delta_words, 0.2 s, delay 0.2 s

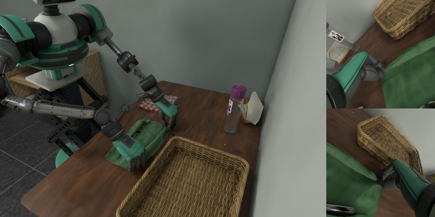R -106 569 487, 0 100 1, 88 1 -48, 0, tips 15 40 125, 21 51 126, 4 50 125, -13 47 122, -28 49 109. L 12 569 700, -1 100 1, -88 -1 48, 0, tips 15 -41 125, 22 -52 126, 5 -51 126, -13 -47 121, -28 -49 110. Base. Camera 589, -1 55 83, 100 2 0

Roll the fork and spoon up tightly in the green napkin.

R left 32 up 50 away 18 tipnear 1 tipright 2t506539478i497477489m501490495r500501500l501500500 L left 34 up 49 away 17 tipright 1 open 1t505460477i496523489m500512493r500500500l500500500 B500500500
